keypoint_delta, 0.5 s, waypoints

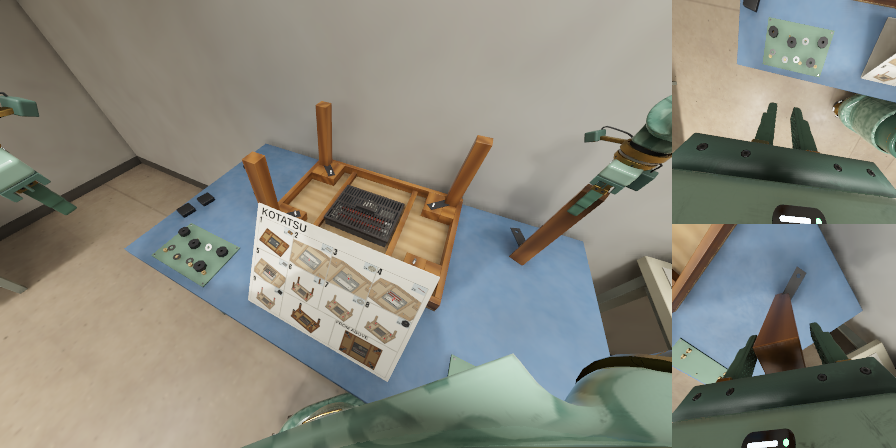R 605 388 393, -1 100 0, 82 0 57, 70. L -493 281 285, -10 98 19, 87 18 -46, 21. Base. Head -15 50. Camera 639, 0 77 64, 100 0 0

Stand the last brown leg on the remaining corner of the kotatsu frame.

R500500500545500531455499468 L500500500 B500500500
